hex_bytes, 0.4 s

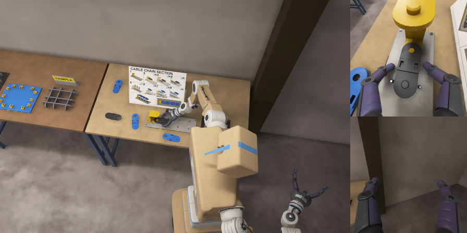R 628 1365 425, 60 7 80, 80 -8 -59, 126, tips 0 -74 146, 0 74 147. L -113 1868 1033, -71 71 -3, -5 0 100, 62, tips 0 40 145, 0 -39 146. Base. Camera 1895, -1 87 50, 100 1 0

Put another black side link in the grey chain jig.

8008008008008008000008008008008008008008357F77858008008007588007E980D80081180D800800800
